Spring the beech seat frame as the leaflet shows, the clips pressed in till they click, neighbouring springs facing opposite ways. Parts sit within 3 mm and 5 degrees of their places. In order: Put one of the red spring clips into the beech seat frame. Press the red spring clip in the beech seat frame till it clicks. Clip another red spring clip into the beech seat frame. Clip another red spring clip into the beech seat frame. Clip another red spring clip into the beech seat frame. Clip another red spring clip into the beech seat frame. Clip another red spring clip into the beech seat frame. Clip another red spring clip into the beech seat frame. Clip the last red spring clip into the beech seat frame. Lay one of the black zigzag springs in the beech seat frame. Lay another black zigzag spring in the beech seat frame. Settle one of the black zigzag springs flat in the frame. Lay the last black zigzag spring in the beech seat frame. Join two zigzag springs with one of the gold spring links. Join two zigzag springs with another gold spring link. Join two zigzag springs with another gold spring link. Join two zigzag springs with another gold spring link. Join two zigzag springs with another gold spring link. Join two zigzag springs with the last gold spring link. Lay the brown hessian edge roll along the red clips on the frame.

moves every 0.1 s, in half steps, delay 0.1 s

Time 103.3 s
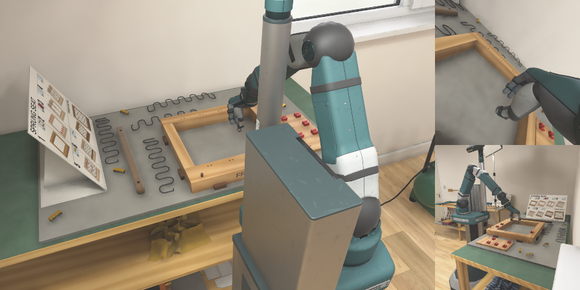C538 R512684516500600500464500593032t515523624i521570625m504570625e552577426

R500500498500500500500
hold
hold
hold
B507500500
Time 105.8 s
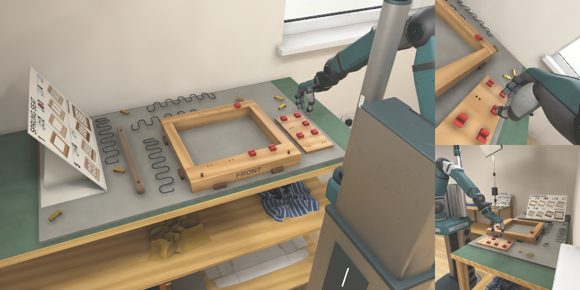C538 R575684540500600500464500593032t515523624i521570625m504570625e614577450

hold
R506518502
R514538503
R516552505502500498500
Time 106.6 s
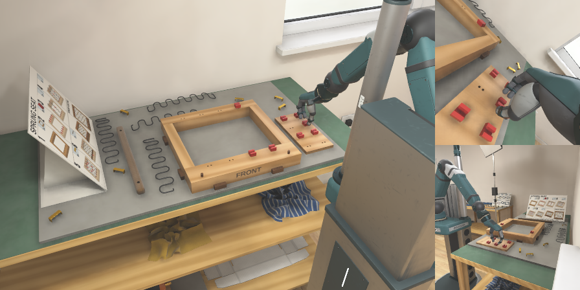C538 R578697542501600501464500593032t515523624i521570625m504570625e613582456

hold
R500500500
hold
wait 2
Rt500505500i500495500m500495500
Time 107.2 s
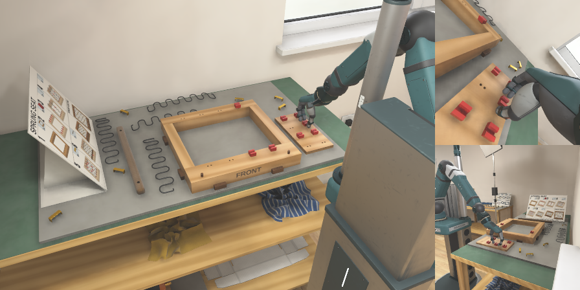C538 R578699542501600500464500593032t515523624i521570625m504570625e612583458

hold
Ri500495500m500494500
Rt500504500i500495500m500495500
Rt500503500m500497500
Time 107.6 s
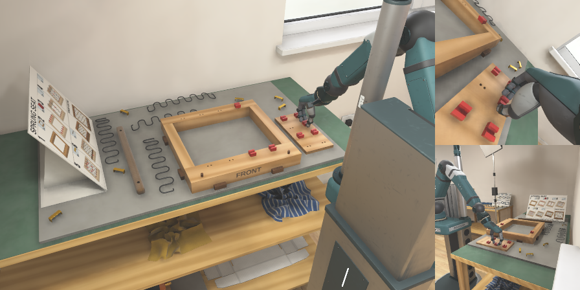C538 R578699542501600500464500593022t515528624i521565625m504564626e613583458

Rt500501500i500499500m500499500
Rt501503499i500497499m500498499
Rt501509497i499494498m500496498
R500496498t501514496i499491497m501494498
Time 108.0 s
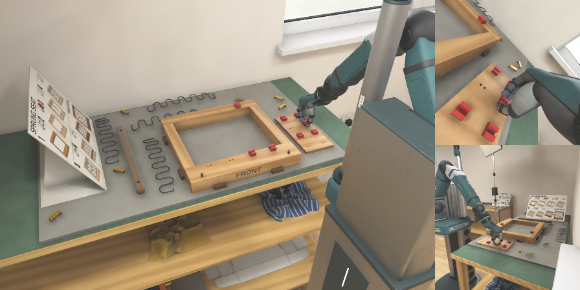C538 R578699542501600500464500593018t515530624i521563625m504562625e613583458

R500482498
R500464500i500491497
R497444510t501513496
R491434524t501512497m500495498
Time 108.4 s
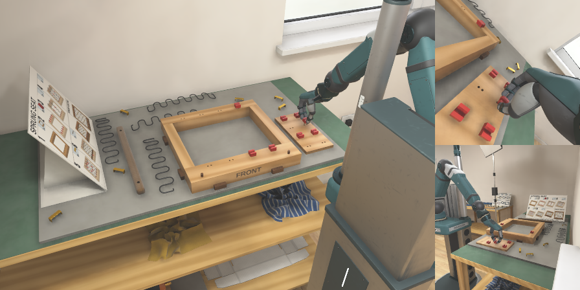C538 R578694542501600501464500593015t515531624i521562625m505562625e613581456

R479450555i500492498
R468472586
R461490602t501511497i499493498
R459492604t501510497i499494498m500496498
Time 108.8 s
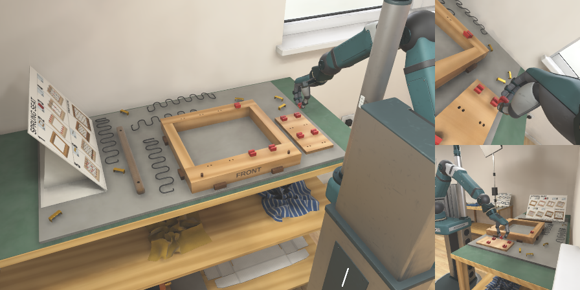C538 R574685555501600500464500593015t515531624i522561625m504562625e613583458

R461492600t501508498
R463492596t501507498i500495499m500497499
R470496578
R479496555
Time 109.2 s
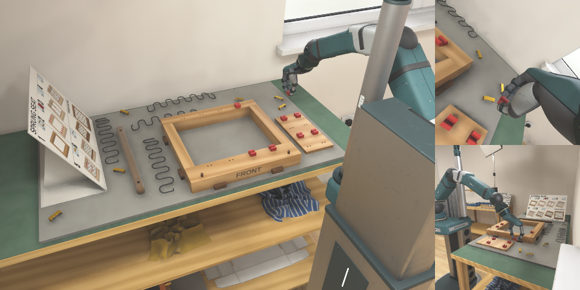C538 R566683575501600499464501593016t515531624i521562625m504561625e608596471

R489496529t500507498
R497498510i500496498
Rt500506498
hold
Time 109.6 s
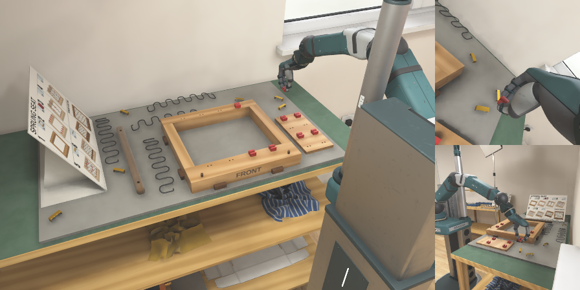C538 R564683580501600500464500593016t515530624i521561625m504562625e606602476

Rt500508498i499495499
Rt501511497i499494498m500496498 B493500500
Rt501513497i499493498 B482500500
Rt501512497 B467500500
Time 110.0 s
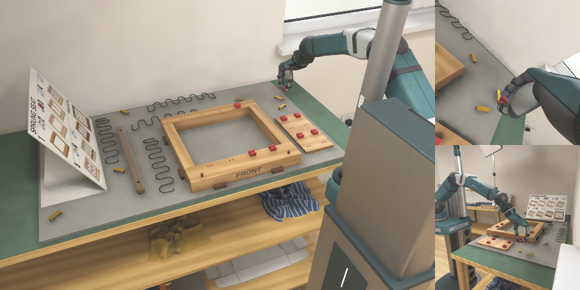C538 R563683580501600500464500593016t515531624i521561625m504561625e605602475

Rm500496499 B455500500
B445500500
B439500500
Rt500510497 B434500500
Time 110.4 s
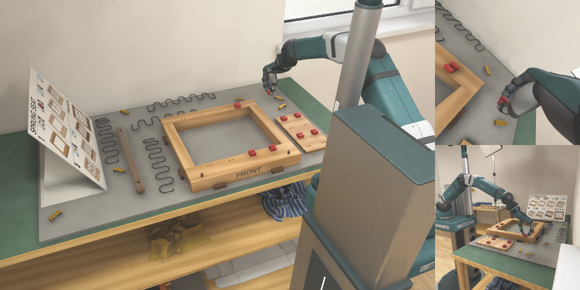C538 R545683573501600500464500593015t515531624i521561625m504561625e590602469

Rt500509497i500494498 B433500500
Rt500509498 B435500500
Rt501508498i500495499 B441500501
B449500501
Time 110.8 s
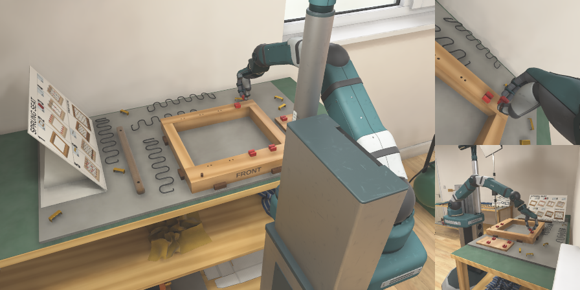C538 R519683563501600500464500593016t515531624i521561625m504561625e564602460

Rm500497499 B459500500
Rt500508498 B471500500
Rt500507499i500496499 B485500500
Rt500506499
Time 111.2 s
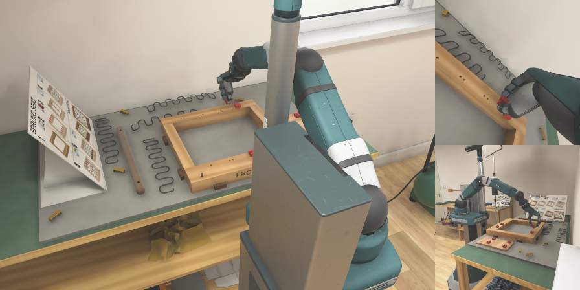C538 R505683557501600500464500593016t515530624i521561625m504561625e548602453

Ri500497499m500498499
Rt500505499i500498499
Rt500503499i500499499m500499499
hold
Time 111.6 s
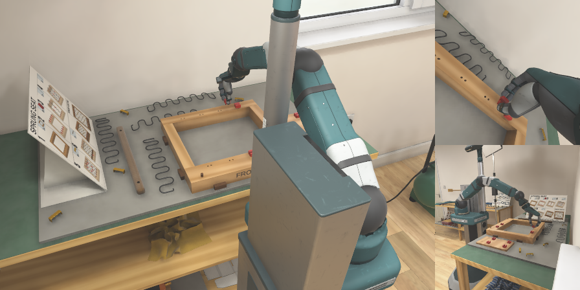C538 R505683557501600500464500593017t515530624i521562625m504561625e547602453

hold
Rt500506498i500496499m500497499
Rt500510497i500494499m500496499
Rt501512496i500493498
